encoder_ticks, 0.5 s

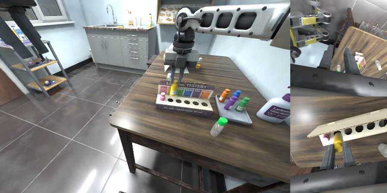R joints 113 9 -108 63 -63 89 -128, 525 -43 152, 0 0 -100, -3 -100 0, 18. L joints 143 68 -100 101 -47 114 -44, 317 298 313, -3 -26 -97, 100 -2 -2, 26. Torso joints 241. Base. Camera 125 15 375, 77 14 -63, 18 -98 0
3337,2154,822,2764,1326,3061,587,18,3677,2817,905,3194,1517,3348,1549,26,241,0,0,2048

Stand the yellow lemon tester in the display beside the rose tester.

3311,2155,816,2783,1307,3027,592,12,3677,2817,905,3194,1518,3348,1548,26,241,0,0,2048
